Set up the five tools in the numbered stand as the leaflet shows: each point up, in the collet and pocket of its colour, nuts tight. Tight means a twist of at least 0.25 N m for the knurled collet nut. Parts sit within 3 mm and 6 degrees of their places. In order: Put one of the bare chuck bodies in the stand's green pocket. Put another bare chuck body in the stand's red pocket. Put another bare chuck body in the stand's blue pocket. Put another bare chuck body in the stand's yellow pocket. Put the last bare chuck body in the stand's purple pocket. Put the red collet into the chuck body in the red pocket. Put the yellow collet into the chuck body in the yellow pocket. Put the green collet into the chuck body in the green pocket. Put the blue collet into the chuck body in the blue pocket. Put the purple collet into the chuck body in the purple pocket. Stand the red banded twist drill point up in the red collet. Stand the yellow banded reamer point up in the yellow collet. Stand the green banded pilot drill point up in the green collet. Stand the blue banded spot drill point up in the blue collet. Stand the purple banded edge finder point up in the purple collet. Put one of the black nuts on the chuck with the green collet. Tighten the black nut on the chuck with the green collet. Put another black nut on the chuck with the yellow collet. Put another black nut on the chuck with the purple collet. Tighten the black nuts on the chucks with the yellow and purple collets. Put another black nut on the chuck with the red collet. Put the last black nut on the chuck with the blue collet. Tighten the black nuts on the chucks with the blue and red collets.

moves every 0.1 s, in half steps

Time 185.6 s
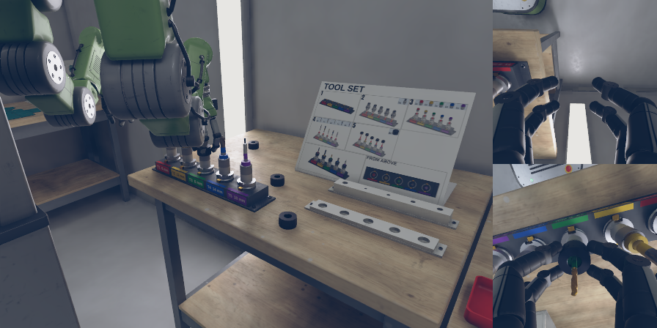C522 R467579478500600500434500575031t519476646i518523646m482524646r482476646e467541404 L391568526509599510425500567042t518529646i518471646m482471647r482529647e391541451

R501498496500394500500t500499501r500499501
R501500496500392500500t500499501i500501501m500501501r500499501
R501498498500392500500i500501500
R501498498500394500500
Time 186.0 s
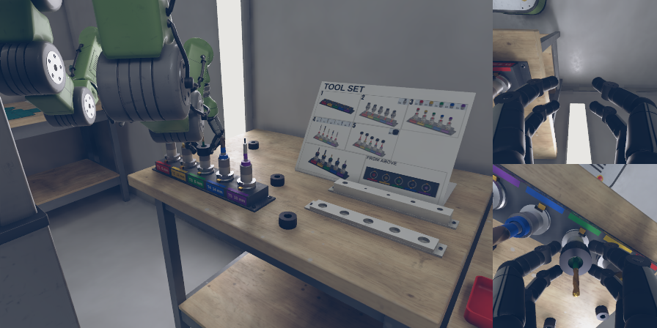C522 R467579478500600500400500506034t519475647i518525647m482525647r482475647e467538404 L391568526509599510425500567042t518529646i518471646m482471647r482529647e391541451

R499498497500394500500
R499500496500394500500
R501498498502392501500
R501498498502392501500
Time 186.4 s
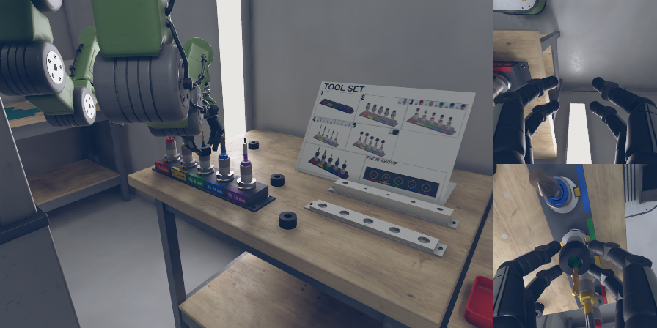C522 R467579478500600500425500434035t518475647i518525646m482525647r482475647e467535403 L391568526509599510425500567042t518529646i518471646m482471647r482529647e391541451

R501498496500394500500
R499498496500394500500
R501498498502392501500
R501498498502392501500
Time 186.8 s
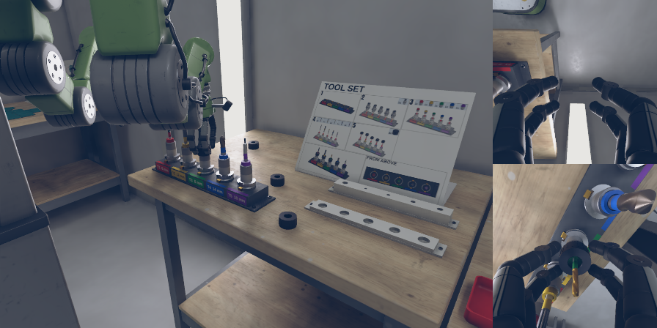C522 R467579478500600500494500400035t518475647i518526646m482525647r482475647e467531402 L391568526509599510425500567042t518529646i518471646m482471647r482529647e391541451

R501500496501394498500
R499500497501394498500
R499498497500392500500
R501498498500392500500
